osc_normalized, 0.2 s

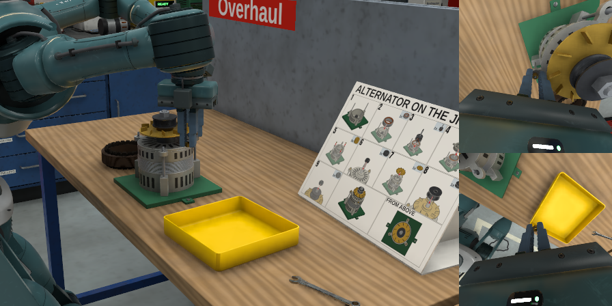R 355 -198 187, 0 0 -100, 79 -62 0, 9. L 470 30 132, 0 0 -100, -92 39 0, 14. Base. Camera -105 -1289 547, 43 85 -31, 89 -45 1

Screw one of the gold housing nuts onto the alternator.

[0.000, 0.000, 0.000, 0.000, 0.000, 0.000, 1.00, 0.000, 0.000, 0.000, 0.000, 0.000, 0.000, 0.98, 0.000, 0.000, 0.000]
